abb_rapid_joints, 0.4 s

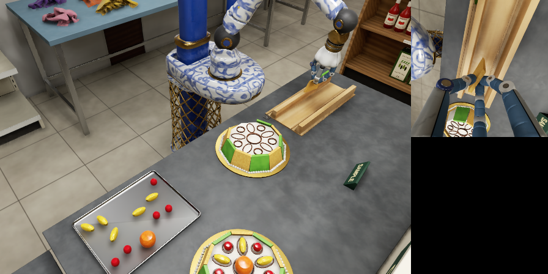R joints -43 24 -42 98 20 75 10, 462 94 997, -17 5 -99, 95 -25 -17, 5, tips 0 -15 146, 6 4 147, -6 4 146. Torso joints 494. Base. Camera 931 -932 1675, -53 49 -69, 68 74 1
MoveAbsJ [-42.9,24.1,-41.9,97.6,19.7,74.7,9.9], vmax, fine, tool0;
g_MoveTo 4.5;
Set_thumb [0.0,-15.3,146.5];
Set_index [6.3,4.4,146.6];
Set_middle [-6.5,4.3,146.4];
Set_torso [493.9];
Set_base [0.0,0.0,0.0];

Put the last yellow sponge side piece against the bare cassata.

MoveAbsJ [-36.7,15.5,-48.1,109.3,14.0,68.3,7.3], vmax, fine, tool0;
g_MoveTo 0.0;
Set_thumb [0.0,-9.7,144.0];
Set_index [-0.4,0.5,142.7];
Set_middle [-0.3,0.3,143.0];
Set_base [0.0,0.3,0.0];
